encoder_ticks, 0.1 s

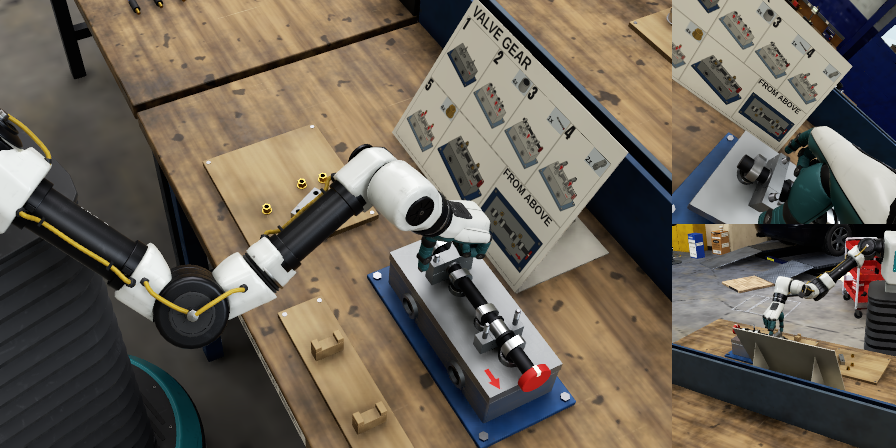R joints 27 46 84 38 -75 9, 528 -541 130, 1 0 -100, 97 -25 1, 57, tips 16 -2 125, 15 96 125, 6 44 73, -10 41 64, -22 40 56. Torso joints 401. Base. Camera -161 -1059 1197, 43 48 -76, 75 -66 0
2356,2569,3000,2476,1194,2155,57,16,-2,125,15,96,125,6,44,73,-10,41,64,-22,40,56,401,0,0,2048

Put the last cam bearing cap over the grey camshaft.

2368,2583,3046,2491,1146,2171,57,16,-2,125,15,97,125,6,44,74,-10,40,65,-21,40,58,401,0,0,2048
